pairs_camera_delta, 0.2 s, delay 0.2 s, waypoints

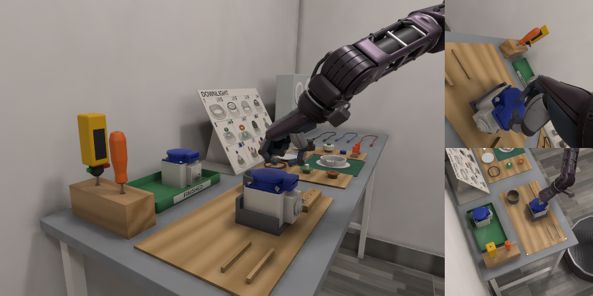R 117 34 544, 9 89 45, -93 -8 35, 9, tips 15 24 91, 15 55 92, 5 37 63, -9 34 55, -18 32 50. Base. Camera 283, 0 -97 -23

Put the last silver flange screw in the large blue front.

position x=+30 y=-7 z=+29 rotation rx=-17.1 ry=-1.1 rz=+6.1 grip=+1 thumb thumb_x=+0 thumb_y=-1 thumb_z=+0 index index_x=+0 index_y=+0 index_z=+0 middle middle_x=+0 middle_y=+0 middle_z=+1 ring ring_x=+0 ring_y=+0 ring_z=+0 little little_x=+1 little_y=+0 little_z=-1 | base forward=+0 left=+0 turn_left=+0.0
